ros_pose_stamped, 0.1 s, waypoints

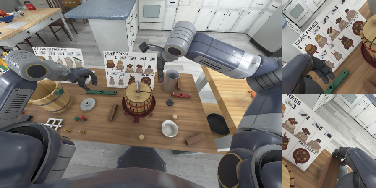R 503 -57 336, 0 0 -100, 100 4 0, 96, tips 15 -24 117, 21 117 118, 4 117 120, -12 110 120, -28 107 100. L 403 297 293, 0 0 -100, -97 26 0, 28, tips 15 -25 124, 24 -68 126, 6 -68 125, -10 -40 66, -22 -39 59. Base. Head 5 54. Camera 106 7 671, 58 5 -81, 9 -100 0
right_pose: {position: {x: 0.5035, y: -0.0571, z: 0.3359}, orientation: {x: -0.695, y: -0.719, z: 0.000, w: 0.001}}
right_gripper: {position: 0.0960}
right_thumb: {thumb_x: 0.0154, thumb_y: -0.0240, thumb_z: 0.1170}
right_index: {index_x: 0.0214, index_y: 0.1171, index_z: 0.1178}
right_middle: {middle_x: 0.0043, middle_y: 0.1166, middle_z: 0.1202}
right_ring: {ring_x: -0.0125, ring_y: 0.1100, ring_z: 0.1201}
right_little: {little_x: -0.0283, little_y: 0.1067, little_z: 0.1004}
left_pose: {position: {x: 0.4032, y: 0.2966, z: 0.2933}, orientation: {x: -0.608, y: 0.794, z: -0.002, w: 0.000}}
left_gripper: {position: 0.0280}
left_thumb: {thumb_x: 0.0154, thumb_y: -0.0251, thumb_z: 0.1244}
left_index: {index_x: 0.0239, index_y: -0.0684, index_z: 0.1256}
left_middle: {middle_x: 0.0060, middle_y: -0.0679, middle_z: 0.1253}
left_ring: {ring_x: -0.0097, ring_y: -0.0400, ring_z: 0.0658}
left_little: {little_x: -0.0215, little_y: -0.0392, little_z: 0.0595}
base: {forward: 0.0000, left: 0.0000, turn_left: 0.000}
head: {pan: 0.088, tilt: 0.950}

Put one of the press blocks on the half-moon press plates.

right_pose: {position: {x: 0.4884, y: -0.0384, z: 0.3245}, orientation: {x: -0.693, y: -0.721, z: 0.002, w: 0.002}}
right_thumb: {thumb_x: 0.0124, thumb_y: -0.0166, thumb_z: 0.1189}
right_index: {index_x: 0.0205, index_y: 0.0979, index_z: 0.1241}
right_middle: {middle_x: 0.0050, middle_y: 0.1078, middle_z: 0.1223}
left_pose: {position: {x: 0.4026, y: 0.2968, z: 0.2940}, orientation: {x: -0.608, y: 0.794, z: -0.001, w: -0.001}}
left_gripper: {position: 0.0283}
left_thumb: {thumb_x: 0.0154, thumb_y: -0.0252, thumb_z: 0.1244}
left_index: {index_x: 0.0239, index_y: -0.0687, index_z: 0.1256}
left_middle: {middle_x: 0.0060, middle_y: -0.0680, middle_z: 0.1253}
left_ring: {ring_x: -0.0097, ring_y: -0.0401, ring_z: 0.0650}
left_little: {little_x: -0.0210, little_y: -0.0393, little_z: 0.0588}
base: {forward: 0.0000, left: -0.0008, turn_left: 0.000}
head: {pan: 0.086, tilt: 0.950}
